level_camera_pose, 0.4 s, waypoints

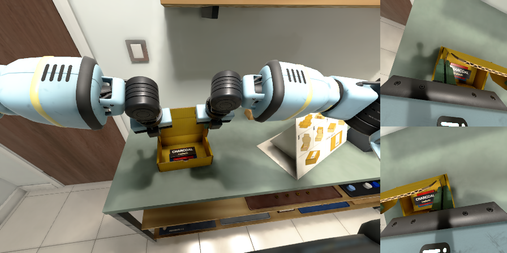R 66 322 364, -8 89 45, 99 2 12, 2. L -121 325 331, -9 90 44, 97 -2 24, 2. Base. Head -7 42. Camera 485, 0 67 74, 100 0 0
R517581341492589545599502512002 L470581333491590544597498524002 B500500500 E500500

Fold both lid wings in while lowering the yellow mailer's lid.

R518590332487563577599508510000 L472591324483562576596494527000
